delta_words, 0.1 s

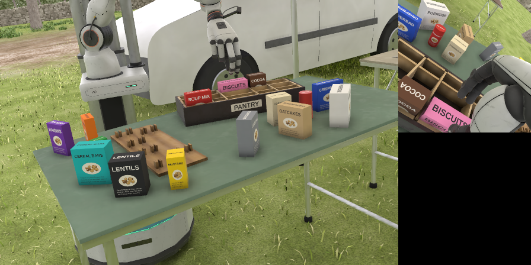R 88 331 1601, 0 100 0, 22 0 -98, 52, tips 22 30 177, 33 103 178, 9 103 178, -14 57 94, -30 55 85. Base. Camera 491, -4 34 94, 99 12 0

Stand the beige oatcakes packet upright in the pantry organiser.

R away 2 close 1t500500500i500500500m500500500r500501500l500500500 B508497508
